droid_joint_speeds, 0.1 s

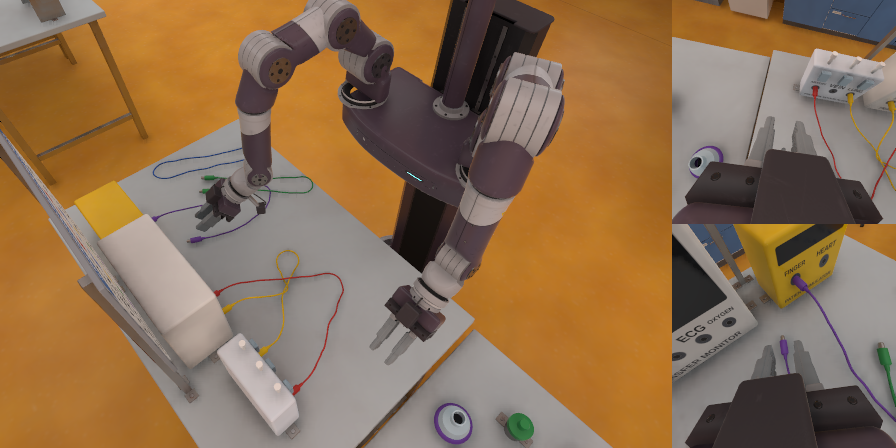R joints 4 42 45 87 27 -43 -3, 536 -286 75, 66 -34 -67, -47 -88 0, 29. L joints 22 20 39 116 -25 -42 3, 474 291 184, 73 0 -68, 0 -100 0, 28. Torso joints 778. Base. Camera 745 424 966, -42 -42 -80, -73 68 2

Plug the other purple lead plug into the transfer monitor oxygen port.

[-0.03, 0.04, 0.01, -0.02, 0.02, -0.03, 0.02, 0.70, 0.00, 0.00, 0.00, 0.00, 0.00, 0.00, 0.00, 0.71, 0.000, 0.000, 0.000, 0.00]
